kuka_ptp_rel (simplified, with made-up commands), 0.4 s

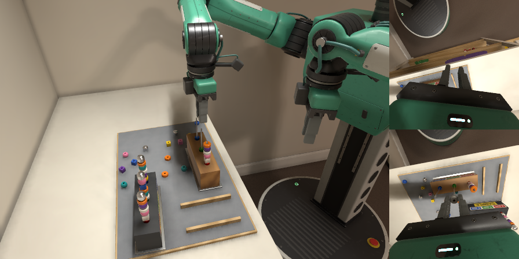R joints 116 36 -108 103 -70 83 -99, 566 -149 199, 1 0 -100, 32 95 1, 20. L joints 108 36 -85 118 109 -96 39, 453 104 240, 1 -1 -100, 71 71 0, 20. Torso joints 518. Camera 906 372 587, -42 -70 -57, -84 54 -3

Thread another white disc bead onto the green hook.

R: PTP_REL {A1 -2.47, A2 -0.01, A3 -0.94, A4 0.93, A5 -2.53, A6 -2.28, A7 0.90}
R: GRIP(15.2)
